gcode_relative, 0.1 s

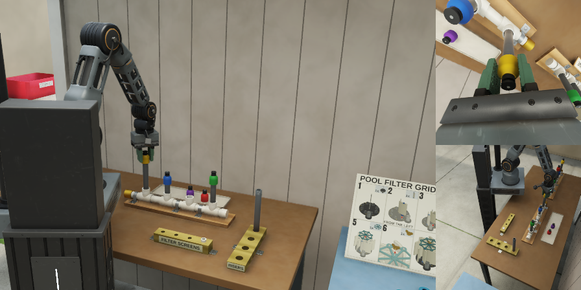R 346 -170 204, 0 0 -100, -41 91 0, 30. Base. Camera -1204 -368 774, 95 -5 -31, -4 -100 3

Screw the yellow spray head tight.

G91 G1 X0.0 Y0.0 Z0.0 A0.1 B0.0 C-11.9 S26.0
